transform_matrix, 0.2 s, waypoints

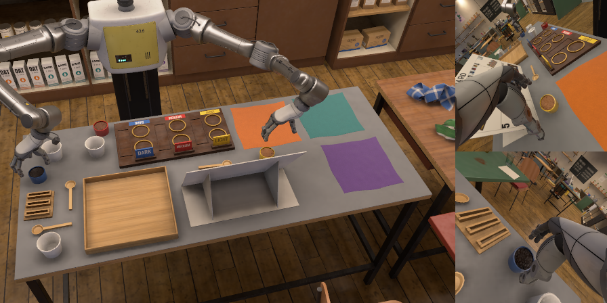R 555 -448 887, 0 0 -100, 26 -97 0, 83, tips 11 1 134, 26 100 136, 7 101 135, -11 43 71. L 664 492 974, 0 0 -100, 1 100 0, 104, tips 9 10 133, 25 -112 135, 6 -113 135, -11 -113 131. Base. Camera 1811 -68 2231, -64 20 -74, 26 97 3
right matrix: 0.966 0.260 0.001 0.555 0.260 -0.966 -0.004 -0.448 0.000 0.004 -1.000 0.887; gripper: 0.083; thumb: 0.011 0.001 0.134; index: 0.026 0.100 0.136; middle: 0.007 0.101 0.135; ring: -0.011 0.043 0.071
left matrix: -1.000 0.005 0.000 0.664 0.005 1.000 0.001 0.492 0.000 0.001 -1.000 0.974; gripper: 0.104; thumb: 0.009 0.010 0.133; index: 0.025 -0.112 0.135; middle: 0.006 -0.113 0.135; ring: -0.011 -0.113 0.131
base: 0.000 0.000 0.000

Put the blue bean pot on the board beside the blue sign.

right matrix: 0.966 0.260 0.001 0.555 0.260 -0.966 -0.004 -0.447 0.000 0.004 -1.000 0.883; thumb: 0.010 0.001 0.134; ring: -0.011 0.043 0.070
left matrix: -1.000 0.005 0.000 0.664 0.005 1.000 -0.001 0.492 0.000 -0.001 -1.000 0.974
